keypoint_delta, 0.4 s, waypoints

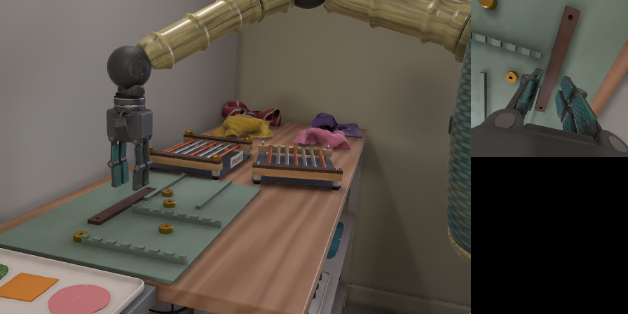R -210 300 967, 0 100 0, -95 0 33, 36. Base. Camera 366, 1 24 97, 100 -5 0

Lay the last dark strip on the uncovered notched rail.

R498539501 B500500500
